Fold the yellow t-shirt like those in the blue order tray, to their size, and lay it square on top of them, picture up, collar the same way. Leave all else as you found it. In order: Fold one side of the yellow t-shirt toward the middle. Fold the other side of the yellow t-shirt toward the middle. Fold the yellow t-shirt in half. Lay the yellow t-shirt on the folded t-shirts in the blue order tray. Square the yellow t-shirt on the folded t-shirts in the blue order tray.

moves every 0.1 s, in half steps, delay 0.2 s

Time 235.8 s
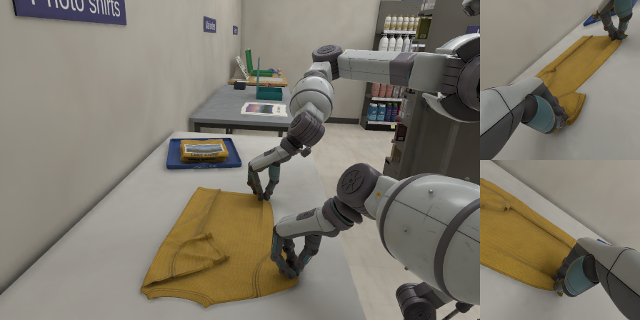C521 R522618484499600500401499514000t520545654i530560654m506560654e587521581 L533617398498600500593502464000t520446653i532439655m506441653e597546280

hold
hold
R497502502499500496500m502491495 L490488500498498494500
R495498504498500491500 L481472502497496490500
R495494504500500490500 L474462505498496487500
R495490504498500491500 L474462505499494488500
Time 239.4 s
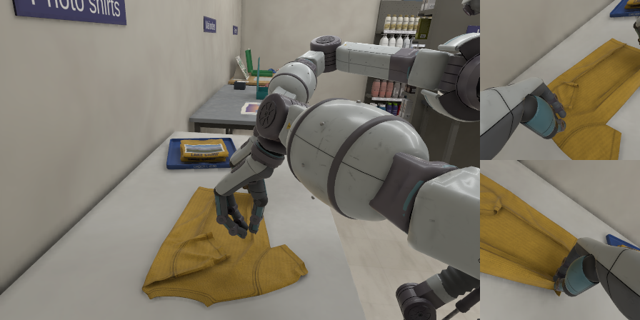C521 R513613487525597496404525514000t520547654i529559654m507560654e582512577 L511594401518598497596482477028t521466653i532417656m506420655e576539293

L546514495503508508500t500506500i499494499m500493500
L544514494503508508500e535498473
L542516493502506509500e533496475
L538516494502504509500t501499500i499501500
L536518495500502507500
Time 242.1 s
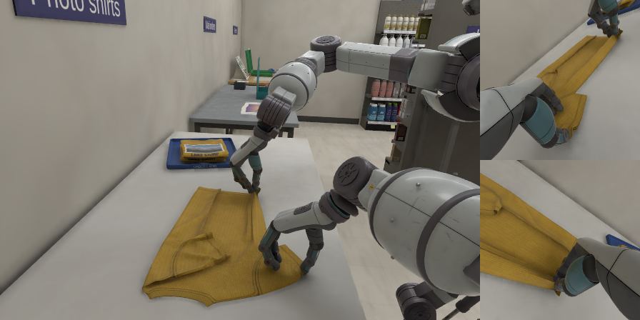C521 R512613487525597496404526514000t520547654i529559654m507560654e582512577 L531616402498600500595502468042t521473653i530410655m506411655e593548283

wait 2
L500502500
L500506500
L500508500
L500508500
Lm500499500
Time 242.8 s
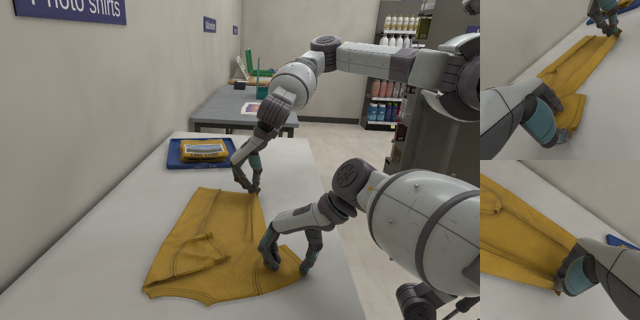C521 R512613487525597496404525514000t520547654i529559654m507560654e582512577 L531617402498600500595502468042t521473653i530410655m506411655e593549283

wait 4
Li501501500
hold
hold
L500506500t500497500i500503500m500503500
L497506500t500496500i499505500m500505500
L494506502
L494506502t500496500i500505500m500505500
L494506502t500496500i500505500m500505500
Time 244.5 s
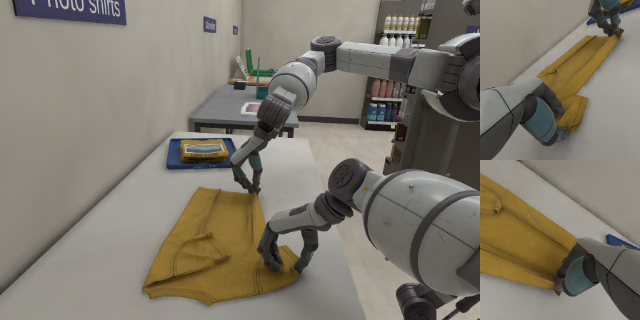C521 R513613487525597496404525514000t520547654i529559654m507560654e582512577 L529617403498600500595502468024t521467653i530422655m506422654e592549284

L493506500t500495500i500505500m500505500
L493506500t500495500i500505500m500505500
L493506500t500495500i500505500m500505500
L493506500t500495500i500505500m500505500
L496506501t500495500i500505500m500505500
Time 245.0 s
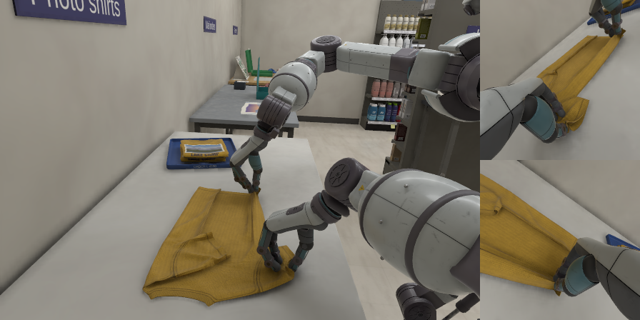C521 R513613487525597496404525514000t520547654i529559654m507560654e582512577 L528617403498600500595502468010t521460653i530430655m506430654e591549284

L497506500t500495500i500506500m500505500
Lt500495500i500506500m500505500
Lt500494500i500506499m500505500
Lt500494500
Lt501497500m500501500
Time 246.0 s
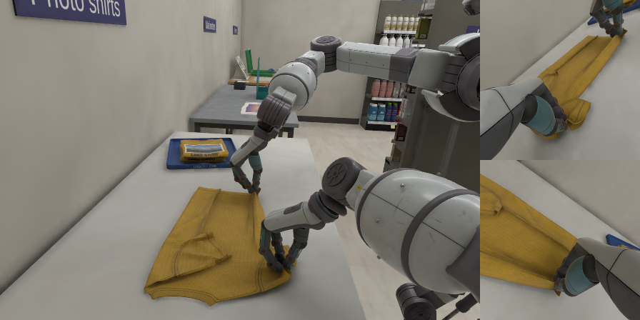C521 R513613487525597496404525514000t520547654i529559654m507560654e582512577 L527617403498600500595502468000t521452653i531442653m506438655e590550285

hold
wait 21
L493490498499496496500
L486480498498492491500
L479472499499492488500
L479472499497494490500
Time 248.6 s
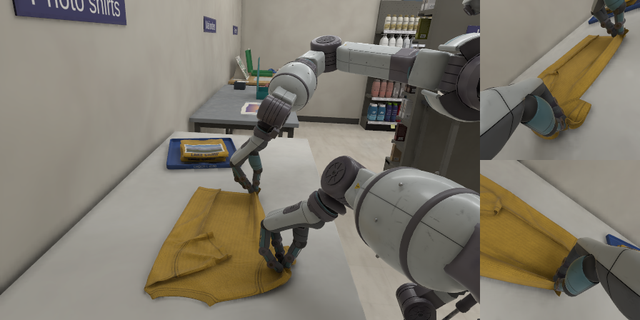C521 R512613487525597496404525514000t520547654i529559654m507560654e582512577 L526615403501600500596499471000t520452653i529441654m505439655e589549285

L476470498498494491500
L474472499498494491500
L470476500497494490500
L468476501497494490500
L466478501497494490500
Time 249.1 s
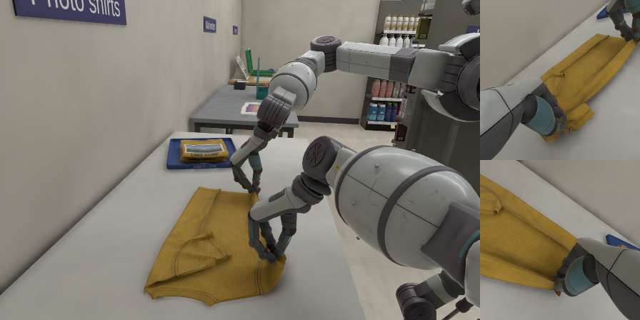C521 R512613487525597496404525514000t520547654i529559654m507560654e582512577 L519608403510599498597490476000t520452653i529441654m505439655e583546288

R500500500 L466478501497494490500e470486520
L464480502497494490500e470486520
L464480502498494491500e471488522
L462484503498494491500e469492526
L458486504497494492500
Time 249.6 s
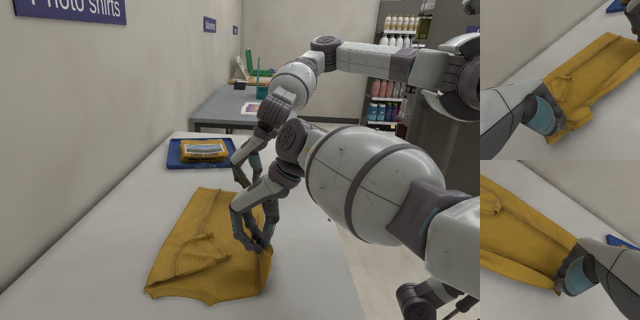C521 R512613487525597496404525514000t520547654i529559654m507560654e582512577 L512603403518598497596481481000t520452653i529441654m505439655e576544294

L454486505496494491500
L456490506497494492500
L472494503498496494500
L490498500499498498500
hold
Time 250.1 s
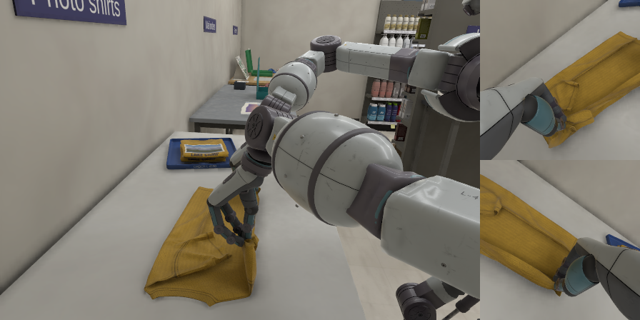C521 R512613487525597496404526514000t520547654i529559654m507560654e582512577 L502600404526597496596474486000t520452653i529441654m505439655e569543300

hold
hold
hold
hold
hold
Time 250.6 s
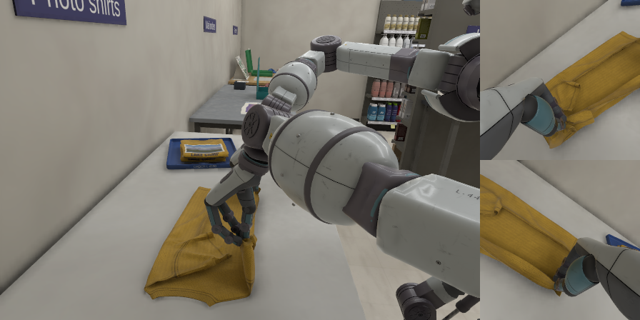C521 R512613487525597496404526514000t520547654i529559654m507560654e582512577 L502600404526597496596474487000t520452653i529441654m505439655e569543300

hold
R494500502499500496500 L484500502499498496500
R488502504500500490500 L470502503500496493500
R482502503499500488500 L459506506497496490500
R482504503499500488500 L461510505497496490500
R485502504497500490500 L464512505497494490500
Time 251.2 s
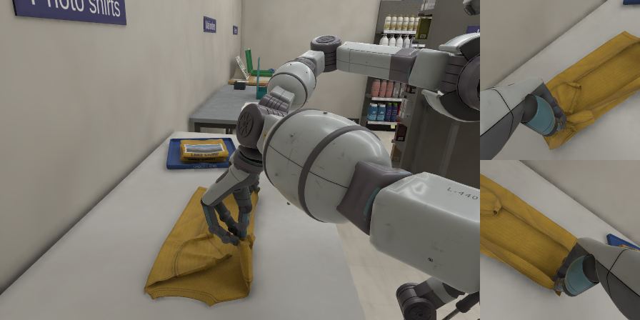C521 R511613487529596496405529514000t520547654i529559654m507560654e581512576 L499600405529596496595471488000t520452653i529441654m505439655e566543304

R487502502497500490500 L467512503496494491500e475498529
R488502501499500488500 L471516505496494491500e476496528
R488502501500500490500 L471516505496494491500
R488504501500500490500 L474520505497496490500
R490504500498500491500 L477522503496496491500
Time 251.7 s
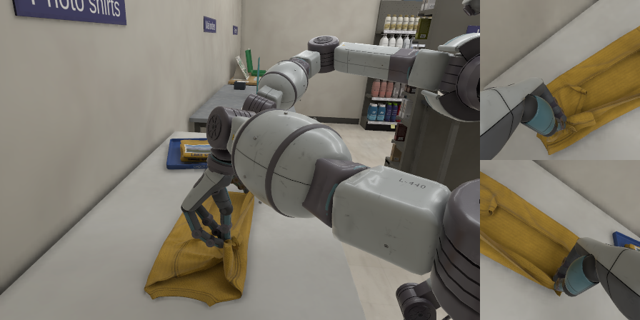C521 R508613488539592495409539513000t520547654i529559654m507560655e578513573 L490603406539592495592461494000t520452653i529441654m505439655e559543312

R491504502497500490500 L481524502496496491500
R494504502497500490500 L486524501496494491500
R496506501499500488500 L490526503496494491500
R497506500500500490500 L493524500497496492500
L496516501496498495500
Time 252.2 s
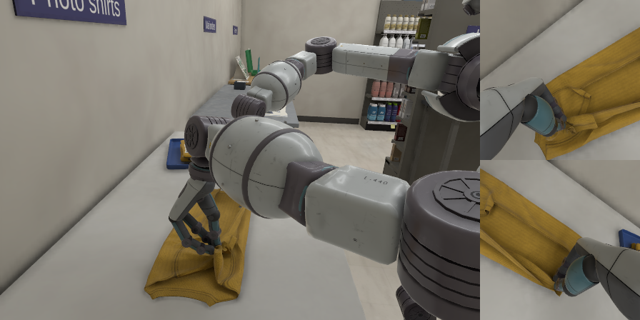C521 R506614488546588493413547512000t520547654i529559654m507560655e576514571 L486609407547588494588453499000t520452653i529441654m505439655e555546318

R498500501500500497500
hold
hold
hold
hold
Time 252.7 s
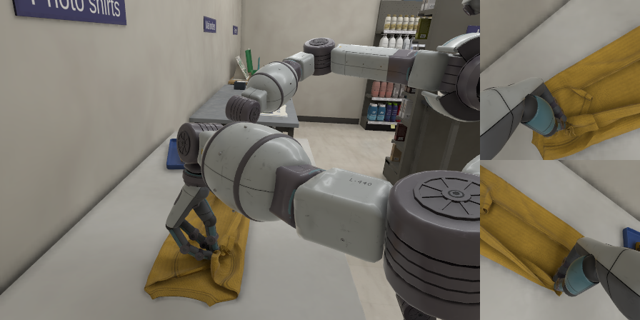C521 R506615488550586493415550513000t520547654i529559654m507561655e575515570 L485611407549587492587451501000t520452653i529441654m505439655e554546320

hold
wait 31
R498500501 L493500500502500499500
R494502502e498494497 L486502501
R491502502 L480504500
R490500503 L477504500
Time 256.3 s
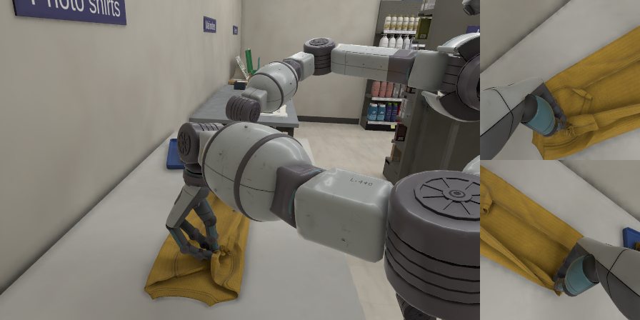C521 R506615488550586493414550513000t520547654i529559654m507561655e574514570 L484611407550587493587450501000t520452653i529441654m505439655e554546321

R491500502 L477502500500498500500
R494500502 L481500502
R496502501 L490500500
hold
R500500500
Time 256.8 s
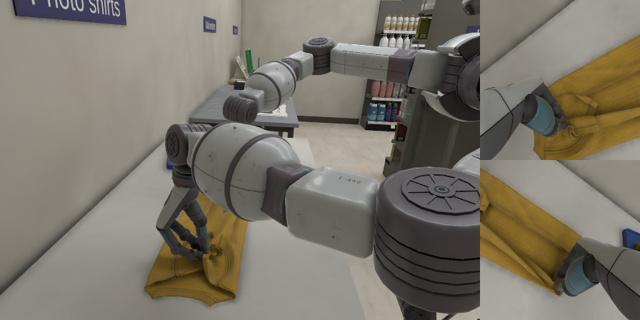C521 R504615488550586493415550513000t520547654i529559654m507561655e574514569 L479612407550586493587450502000t520452653i529441654m505439655e552547324

hold
hold
hold
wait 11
R496498501502500516500t505531487i499485493m499492495 L496500501502502516500t505472488i500516493m502508495
R491496502504500532500t503513495i500502500m499505499 L490500500504502532500t503489495i501500499m501495498e524498462
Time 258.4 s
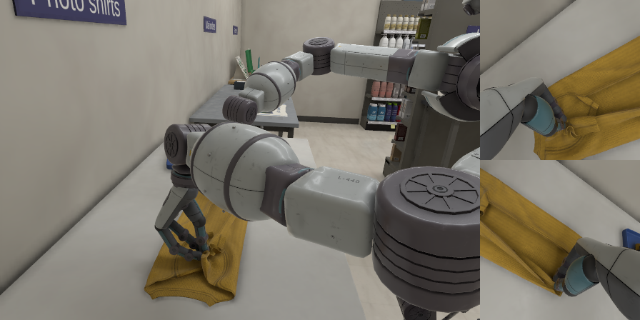C521 R504615488550586493415550513000t520547654i529559654m507561655e574514569 L479612407550586493587450502000t520452653i529441654m505439655e552547324

R493494500506500541500t502491499i500517502m499516500 L492498499507504540500t502511500i501478503m500481500e531500451
R493494500505500539500t502482500i499530502m500520500 L493496500507504540500t501519501i501472501m500475500
R493498500503500538500t502476501i500523501m500518499 L491502502506504538500t502523502m500479501
R490500503504500535500t500484501i499516499m500515500e519506518 L488504501507502535500t500514500
R490500503504500532500i499506499m500508500e514508515 L486502501504502532500
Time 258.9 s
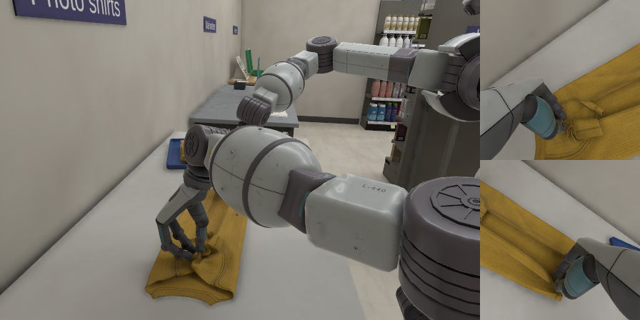C521 R501614489525597496404525514019t522539653i531578655m506577654e579514574 L476612407525597496597475498023t521463654i530420656m506418654e559548314

R488498501504500532500t499498500e511510512 L487500500505502529500e522512476
R493504500503500528500 L491506502505504526500e518514481
R486494501502500526500 L486494501504504525500
R490506503503500520500 L488506501503504520500
R487504502503500518500 L486506501503502518500
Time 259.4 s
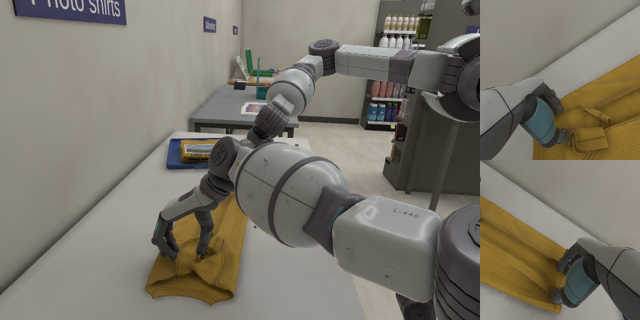C521 R496614489498600500401498514040t521528653i530588654m506588654e582517577 L471611407498600501600502495040t521472653i530412655m506412654e564550308

R486502501502500513500 L483504501501502514500
R486500501502500509500 L483502501500502510500
R484500502502500506500 L483502501500502507500
R485500504501500504500 L483502501501502504500
R484500502 L483500501
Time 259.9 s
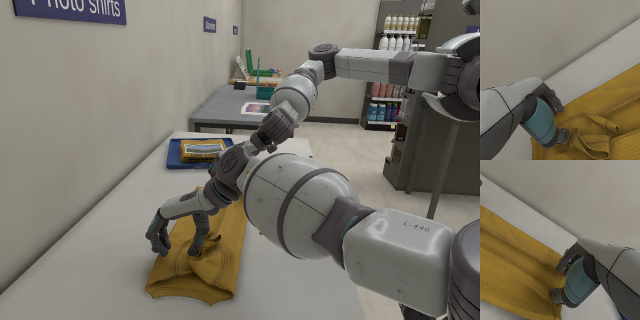C521 R493614490486599502402486514040t521528653i530588654m506588654e582520577 L467612408486599502599514493040t521472653i530412655m506412654e565553308

R484500502500500503500 L481500502500502503500
R484502502e494496495 L481500502500502503500
R485502504500500503500 L481502502500502503500e495496504
R484500502 L481500502501502502500
R484498502 L481498502501502502500
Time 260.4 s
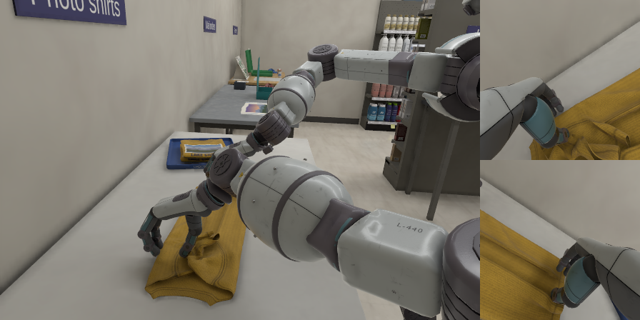C521 R489615491484599502402484514040t521528653i530588654m506588654e581520576 L462613408484599502598516491040t521472653i530412655m506412654e564553309

R485502504501500502500 L483502501
R485500504 L483500501500502503500
L487498500
hold
hold
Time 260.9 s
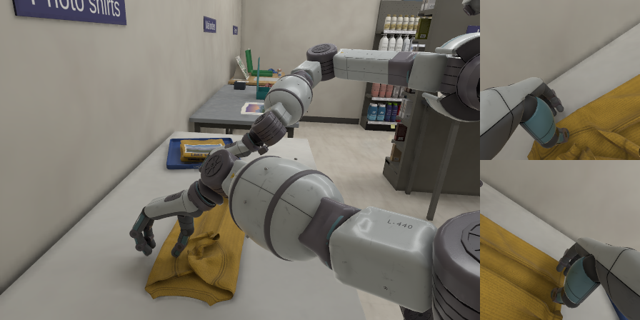C521 R485614492482598502403482514040t521528653i530588654m506588654e580520575 L458613409482598503598518489040t521472653i530412655m506412654e563553311

hold
R499500498
L502492499499500498500t500497500i500505499m500503500
L503476500499502496500t500493500i500508499m500507500
L506464501499504496500t500490500i500511500m500510500
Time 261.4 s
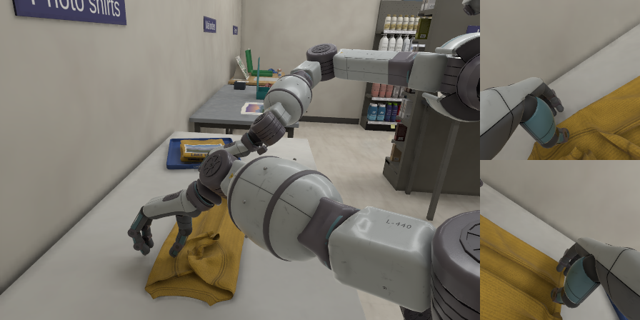C521 R484614491482598502403482514040t521528653i530588654m506588654e580520575 L458612408482598502598518489039t521472653i530413655m506412654e563553311

L510466500498506497500t500489500i500509500m500511500
L520478497499506498500t500498500i500501500m500501500
L532486499499508498500t501489497i500507497m500504498
R500500500 L549492498499510498500t500501500i500502500m500502500e519486473
L564494499499512498500t500498501e526486465
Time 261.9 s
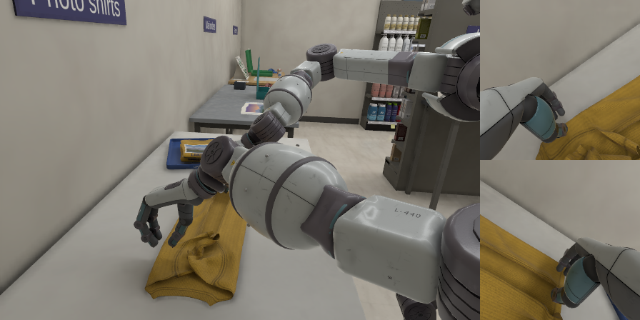C521 R484614491482598502403482514040t521528653i530588654m506588654e580520575 L462605408485599502598515484018t522461653i530423654m506422654e564549308

L579496498499512498500e533488460
L589498498498512497500t501491498i500504499m500503499e537492459
L589496498498512497500t500499500i500500501m500501500e537492462
L583496500499512498500i500499500e537492462
L571500501499512498500
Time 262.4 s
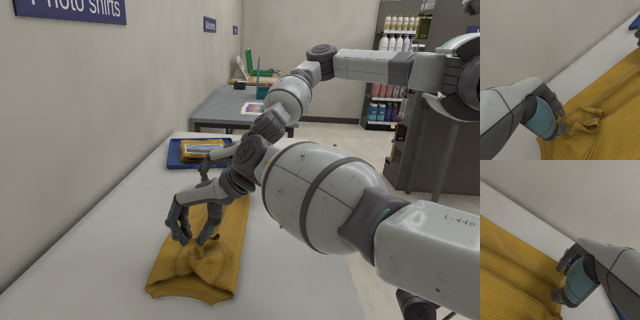C521 R485614491482598502403482514040t521528653i530588654m506588654e580520575 L483604407486599502595514473008t522456652i530427655m506426654e572546298

L555500503499510498500m500499500
L538504504499508498500
L522510506499506498500
L514518505
L508528504499504498500
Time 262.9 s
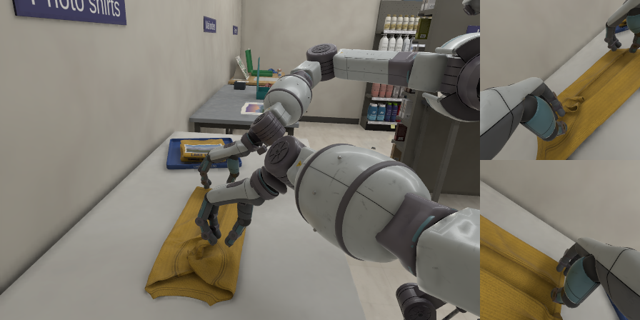C521 R485614491482598502403482514040t521528653i530588654m506588654e580520575 L494605408486599502593514466012t522458653i530425654m506425654e577546293

L506538505
L505544504500504500500
L504536505e501510502
L501520502
hold
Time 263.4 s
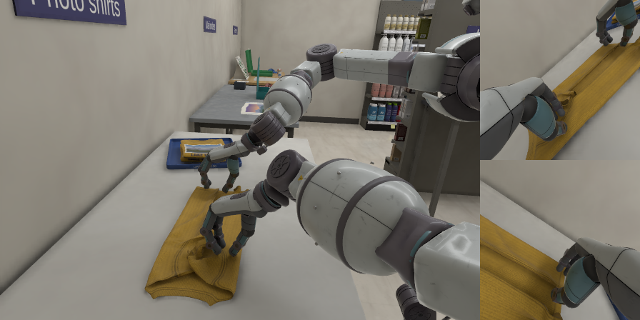C521 R485614491482598502403482514040t521528653i530588654m506588654e580520575 L496614409486599502592513464013t522458653i530425654m506425654e578550294

hold
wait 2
L500502500
hold
L500504500
L500504500
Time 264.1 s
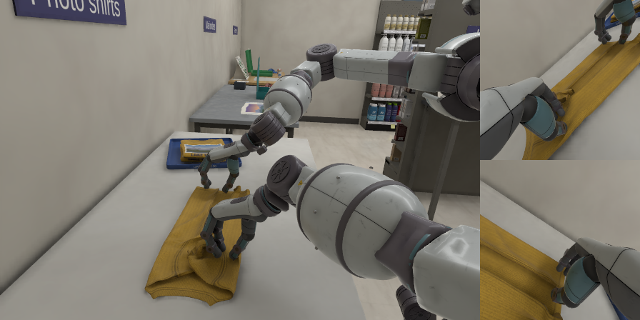C521 R485614491482598502403482514040t521528653i530588654m506588654e580520575 L496614409486599502592514464013t522458653i530425654m506425654e577550294

L500506500
hold
L500504500
L500504500
hold
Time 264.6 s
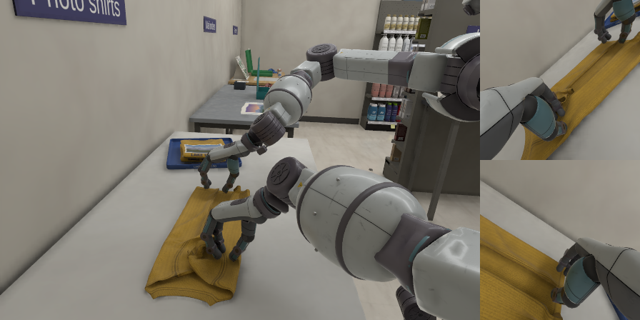C521 R485614491482598502403482514040t521528653i530588654m506588654e580520575 L495615409486599502592514464013t522458653i530425654m506425654e577550294

L497504500
hold
L500502500
hold
hold
Lt500503500i500498500m500498500
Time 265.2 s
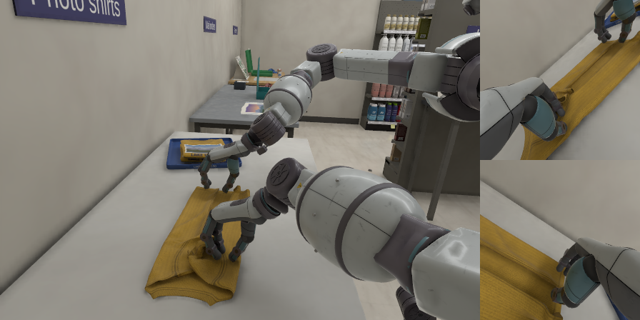C521 R485614491482598502403482514040t521528653i530588654m506588654e580520575 L495616409486599502592513464012t521458653i530425654m506425654e577550294

L496504501500500497500t500507500i500495500m500495500
L494504502499500496500t500512500i500491500m500491500
L492502503498500494500t500517500i500488500m500489500
L492502503t500520499i500485500m500487500
L492502503498500497500t500523499i500485500m500488500
L494502502t500523499i500488500m500489500
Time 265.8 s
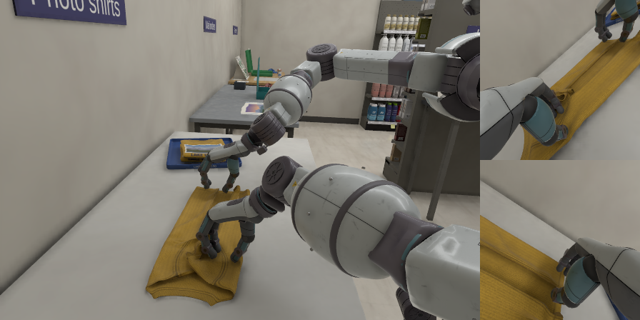C521 R485614491482598502403482514040t521528653i530588654m506588654e580520575 L494616410490599501593510464043t521474652i530410654m506411654e576550296

L494502502499500498500t500522499i500490500m500489500
L493504500499500498500t500520499i500491501m500489501
L493502500499500498500t500519499i500489501m500488501
L494502502500500497500t500517498i500489500m500486500
L494502502t500516498i500488499m500483499
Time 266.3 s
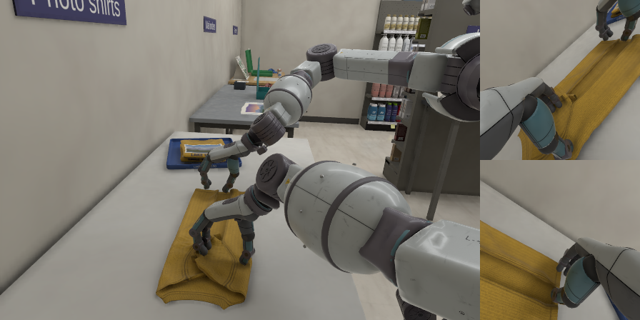C521 R485614491482598502403482514040t521528653i530588654m506588654e580520575 L493616410491600500593508464083t522499651i530396655m506397655e574550297

L492504503499500498500t501513499i500485499m500480499
L492502503t501512499i500484499m500479499
L492502503t500503501i500492501m500480498
L493502500t499496502m500484498
L493502500t499493503i500499501
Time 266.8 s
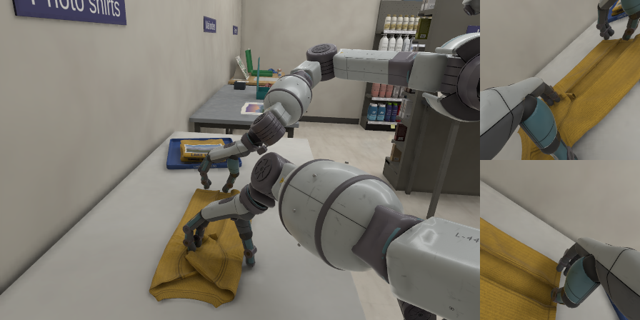C521 R485614491482598502403482514040t521528653i530588654m506588654e580520575 L491616411493600499593506464119t522519650i530374654m506369653e573550299

L494502502500500497500t500494502m500497500
L492504503i500498499m500507502
L492504503m500511502
L492506503i500497499m500511502
L494504502m500508501
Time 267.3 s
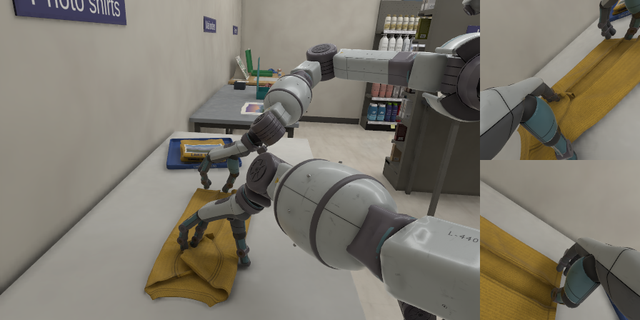C521 R485614491482598502403482514040t521528653i530588654m506588654e580520575 L489617412494600499593506464118t522511652i530377656m506368654e571550300

L494504502499500498500i500493498m500505501
L492504503t501500500m500504500
L492504503i500495498m500503500
L492504503499500498500t500499500
L494504502
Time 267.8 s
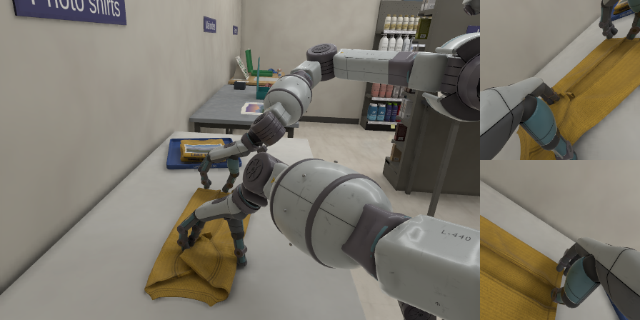C521 R485614491482598502403482514040t521528653i530588654m506588654e580520575 L488617412494600499593505464118t522512652i530372654m506374654e570550301

L494504502
L493504500t499500500i501496498
L491504502i501495498m501500501
L491504502m501499501
L492504503i501494497
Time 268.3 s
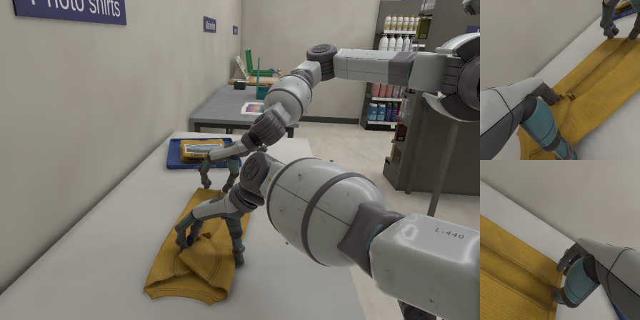C521 R485614491482598502403482514040t521528653i530588654m506588654e580520575 L486617413494600499593505464115t522511652i530375655m506375654e569551302

L494504502i500493496m500498500
L494504502i500492496
L494504502i500494496
L492504503499500496500i500496498m500499500
L492504503i500502501
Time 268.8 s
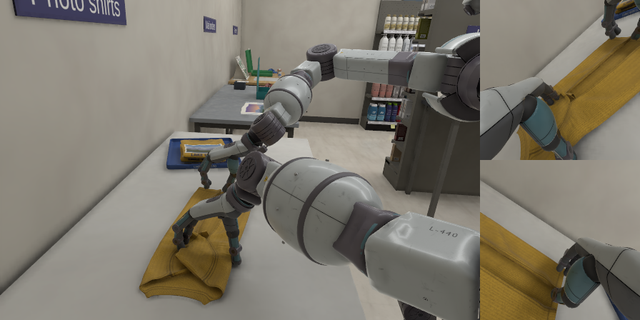C521 R485614491482598502403482514040t521528653i530588654m506588654e580520575 L484617413494600499593505464119t521511652i530368651m506373655e569551303

L492504503i500507504
L494504502
L496504501i500504502m499499500
L497504500499500498500i500503501
Lm499498500
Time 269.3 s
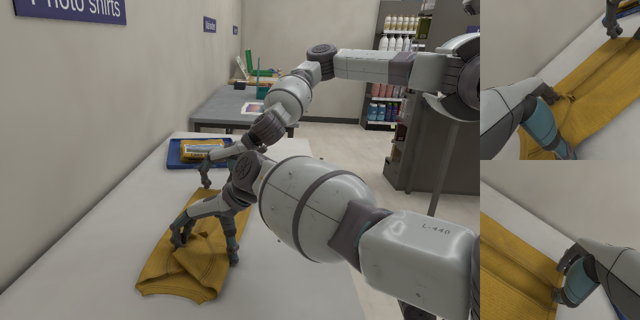C521 R485614491482598502403482514040t521528653i530588654m506588654e580520575 L483617414495600499593504464118t521511652i530372654m506373655e568551304

Li499502501
hold
R500494500500496497500 L500496500500500497500m500499500
R502484499501492494500 L499482498502502496500
R504474499501490492500 L499472498502504496500
R507474500501488492500 L498466501502506496500i500499500
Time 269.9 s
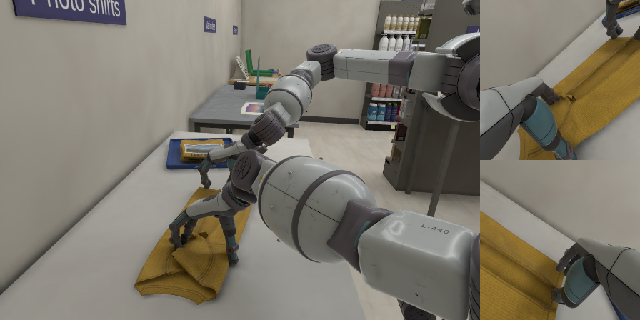C521 R485614491483599502402483513040t521528653i530588654m506588654e580519576 L483616414495600499593504463117t521511652i529375655m505372655e568550304

R507480500502488493500 L501474502502506496500i501497499m501501500
hold
L500498500
hold
hold
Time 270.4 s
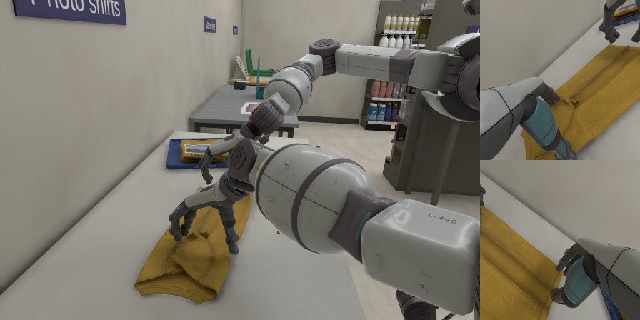C521 R486609491488599503401488504040t521528653i530588654m506588654e582515577 L483611414498600501592502460117t521511652i530373654m506373655e568548303

R508494497500490497500t500498500i500502500m500502500 L498488507498506501500t500495501i500503500m500502500
R515490493500482493500t500495500i500505500m500506500e512478509 L495476514500512503500t500492501i500506500m500505500
R520486493500474493500t500494500i500505500e516470511 L491468524500518500500t500489501i500509500m500508500
R522486493500472493500 L487472532500524500500t500489500i500510500m500510500
R527490492501468492500 L484478542499528498500t500490500i500510500m500511500
